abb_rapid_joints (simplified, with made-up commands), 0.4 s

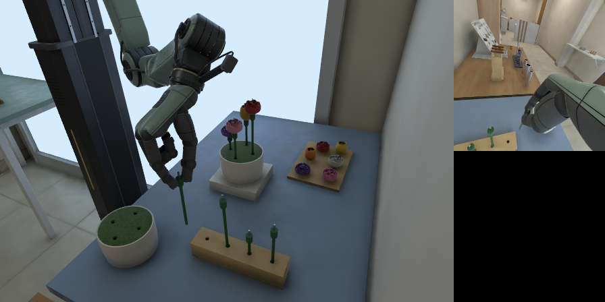R joints 28 20 96 -39 -98 90, 530 -390 205, 28 -19 -94, -55 -83 0, 0, tips 19 42 148, 22 70 150, 8 53 77, -13 50 69. Torso joints 732. Camera 802 -736 525, -37 76 -53, 91 41 -5
MoveAbsJ [28.2,19.9,96.4,-39.2,-98.2,90.0], v10, fine, tool0;
g_MoveTo 0.0;
Set_thumb [19.5,42.4,148.2];
Set_index [21.8,69.7,150.0];
Set_middle [8.1,52.5,77.3];
Set_ring [-13.2,49.8,69.3];
Set_torso [732.5];

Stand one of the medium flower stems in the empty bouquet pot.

MoveAbsJ [36.9,14.9,105.6,-37.5,-98.0,82.5], v300, fine, tool0;
Set_thumb [21.2,53.9,144.8];
Set_index [23.5,58.6,146.5];
Set_middle [8.1,54.5,75.3];
Set_ring [-13.2,50.7,67.3];
